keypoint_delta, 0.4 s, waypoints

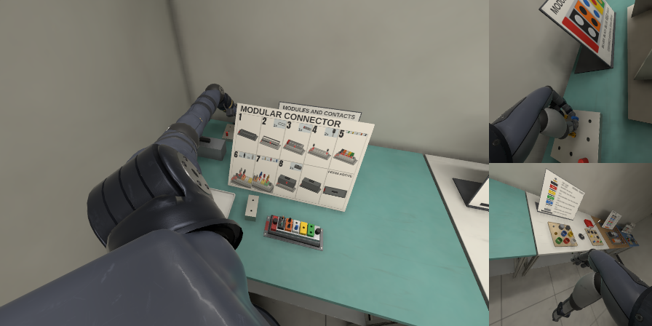R 495 309 -204, 0 100 0, 85 0 52, 96, tips 15 -12 123, 21 106 124, 4 106 125, -13 107 122, -28 104 102. L -12 608 738, 0 100 0, -90 0 -43, 0, tips 15 -36 124, 16 -55 126, 6 -44 73, -10 -40 65, -21 -39 59. Base. Head 59 49. Camera 646, 0 75 66, 100 0 0

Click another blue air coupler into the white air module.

R500500500 L500494500t501487496i502511496m500500495r500500495l501500496 B500500500
